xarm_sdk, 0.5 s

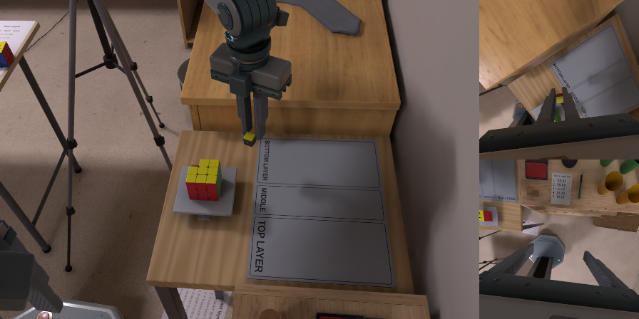R 421 -131 1197, 0 0 -100, 0 -100 0, 128. L 543 391 970, 1 0 -100, 95 -32 1, 17. Base. Camera 648 -196 1603, -14 62 -77, 98 17 -5
right.set_servo_cartesian([421.4, -130.9, 1196.6, 179.9, 0.1, 0.0])
right.set_gripper_position(850)
left.set_servo_cartesian([543.0, 390.8, 969.6, 179.3, -0.4, 71.1])
left.set_gripper_position(114)
base.move(0.0, 0.0, 0.0)

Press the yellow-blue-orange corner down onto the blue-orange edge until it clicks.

right.set_servo_cartesian([421.8, -130.9, 1196.5, 179.9, 0.1, 0.0])
left.set_servo_cartesian([437.4, 341.6, 989.8, 180.1, 0.0, 94.1])
left.set_gripper_position(62)
base.move(0.1, 0.0, 0.0)
